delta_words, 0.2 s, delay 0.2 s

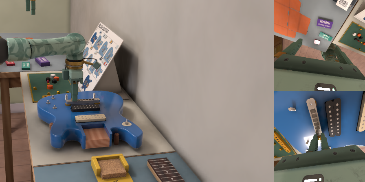R -208 541 1385, 0 100 0, 31 0 -95, 12. L -565 335 2123, 0 100 0, 47 0 -88, 110. Base. Camera 627, 2 34 94, 100 -7 0

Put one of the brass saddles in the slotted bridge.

R right 0 open 15 L right 0 B500500500
